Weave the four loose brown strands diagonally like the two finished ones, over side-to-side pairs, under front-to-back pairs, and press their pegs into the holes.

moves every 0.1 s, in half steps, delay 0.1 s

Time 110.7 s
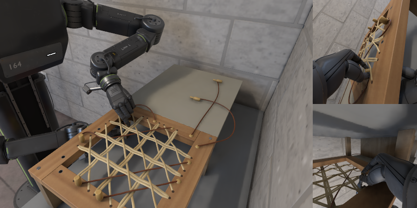C534 R478601362560435453578537549000t513531604i514546605m506537560r492533554l483533549e366607342 L480593363544588482471533590004t513473604i513452605m506462552r491465547l482465543e494546454

Ri500498499r500500498l500500498
Rt500503499r500501498
Ri500497499l500501499
hold
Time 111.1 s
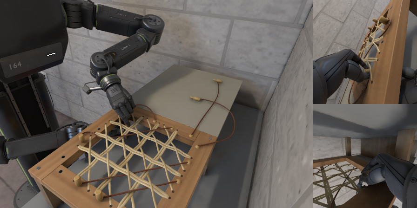C534 R478601362560435453578537549000t513532604i514547605m506537557r492533551l482533546e366607342 L480593363544588482471533590004t513473604i513452605m506462552r491465547l482465543e494546454

hold
hold
hold
hold
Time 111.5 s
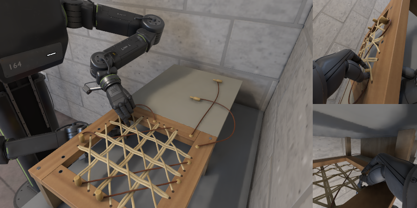C534 R478601362560435453578537549000t513531604i514547605m506537557r492534550l482534546e366607342 L480593363544588482471533590004t513473604i513452605m506462552r491465547l482465543e494546454

hold
hold
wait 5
Rt500501500i500499500
Rt500499500i500501500
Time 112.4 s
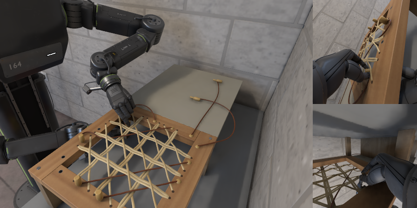C534 R478601362560435453578537549000t512531604i514547605m506537557r492534550l482534546e366607342 L480593363544588482471533590004t513473604i513452605m506462552r491465547l482465543e494546454

Ri500501500
Rt500498500i500502500
Rt500498500i500503500
Rt500497500
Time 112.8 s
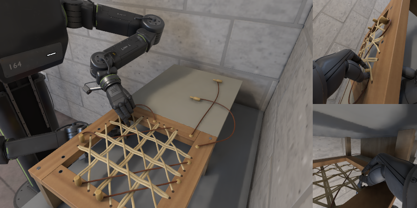C534 R478601362560435453578537549001t512530604i514549605m506537557r492534550l482534546e366607342 L480593363544588482471533590004t513473604i513452605m506462552r491465547l482465543e494546454

Ri499503500m500500502r500500502l500500501
Rt500498500m500499503r500500503
Rt500498500i499502500m500500504l500500501
Rm500500503l500500501
Rr499500502l500500501
